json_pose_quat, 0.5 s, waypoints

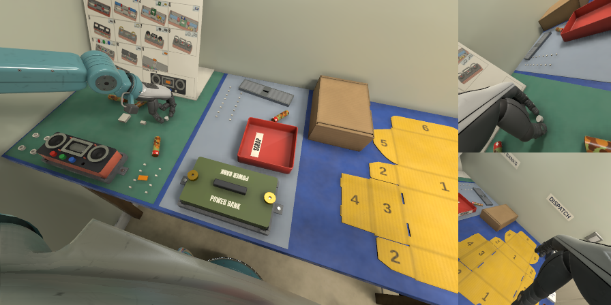R 314 -453 313, 0 0 -100, 100 0 0, 96, tips 15 -12 123, 21 106 124, 4 106 125. L 507 350 16, -4 2 -100, -91 40 4, 11, tips 15 -28 124, 15 -65 125, 7 -43 75. Base. Head 18 57. Camera 158 22 469, 52 17 -84, 31 -95 0
{"right": {"position": [0.314, -0.453, 0.313], "rotation": [0.001, -0.708, -0.707, 0.000], "gripper": 0.096, "thumb": [0.015, -0.012, 0.123], "index": [0.021, 0.106, 0.124], "middle": [0.004, 0.106, 0.125]}, "left": {"position": [0.507, 0.350, 0.016], "rotation": [0.012, 0.546, -0.837, -0.019], "gripper": 0.011, "thumb": [0.015, -0.028, 0.124], "index": [0.015, -0.065, 0.125], "middle": [0.007, -0.043, 0.075]}, "base": [0.000, 0.000, 0.000], "head": [0.315, 0.994]}

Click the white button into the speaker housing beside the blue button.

{"left": {"position": [0.506, 0.350, 0.016], "gripper": 0.000, "thumb": [0.015, -0.037, 0.124], "index": [0.015, -0.058, 0.125]}}
